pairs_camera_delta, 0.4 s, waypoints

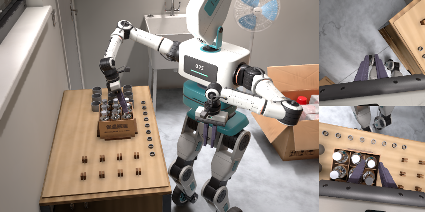R -181 8 1869, 29 84 46, 13 44 -89, 45. L 217 164 1549, 0 86 52, -92 -20 33, 20. Base. Camera 1145, 0 -86 -51

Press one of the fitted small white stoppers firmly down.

R: position x=+0 y=+12 z=+7 rotation rx=+0.7 ry=+0.3 rz=+0.2 | L: position x=-1 y=+0 z=+0 rotation rx=+0.1 ry=+0.4 rz=+0.3 | base forward=+0 left=+0 turn_left=+0.0
